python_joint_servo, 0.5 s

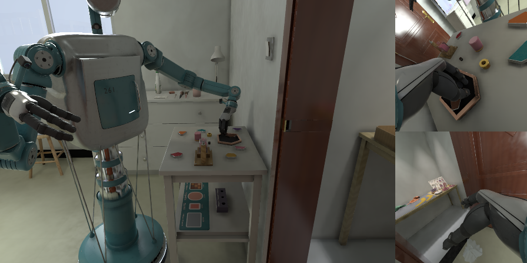R joints 8 23 44 137 58 -87 54, 423 -366 330, 54 66 -53, 80 -60 6, 96, tips 15 -12 123, 21 106 124, 4 106 125. L joints 21 59 -16 63 99 -86 -107, 371 482 30, 0 0 -100, -6 100 -1, 10, tips 15 -33 124, 24 -58 126, 7 -59 126. Torso joints 332. Base. Camera 917 -629 485, -51 79 -34, 84 54 -2
right.servo_j([0.139, 0.398, 0.767, 2.398, 1.009, -1.512, 0.935])
right.gripper.move(0.096)
right.move_thumb(0.015, -0.012, 0.123)
right.move_index(0.021, 0.106, 0.124)
right.move_middle(0.004, 0.106, 0.125)
left.servo_j([0.358, 1.024, -0.285, 1.106, 1.726, -1.510, -1.864])
left.gripper.move(0.010)
left.move_thumb(0.015, -0.033, 0.124)
left.move_index(0.024, -0.058, 0.126)
left.move_middle(0.007, -0.059, 0.126)
torso.move(0.332)
base.move(0.000, 0.000, 0.000)

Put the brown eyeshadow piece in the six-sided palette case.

left.servo_j([0.355, 1.026, -0.282, 1.110, 1.728, -1.506, -1.855])
left.gripper.move(0.016)
left.move_thumb(0.015, -0.029, 0.124)
left.move_index(0.024, -0.065, 0.125)
left.move_middle(0.007, -0.066, 0.125)
